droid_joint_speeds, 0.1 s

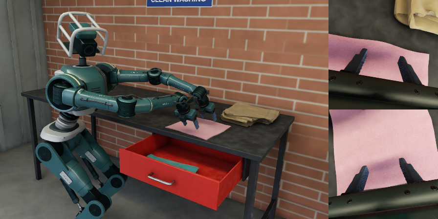R joints 84 4 -86 57 90 -55 -13, 607 106 839, 25 52 -82, 90 -44 0, 70. L joints 96 9 -122 36 -97 77 -86, 691 270 838, 25 51 -82, 90 -45 0, 70. Torso joints 271. Base. Camera 798 -1397 1377, -21 93 -29, 97 23 3

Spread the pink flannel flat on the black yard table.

[-0.06, -0.01, -0.01, -0.03, -0.02, 0.04, -0.03, 0.37, -0.01, 0.05, -0.02, 0.11, -0.02, -0.03, 0.08, 0.36, 0.000, 0.000, 0.000, 0.00]
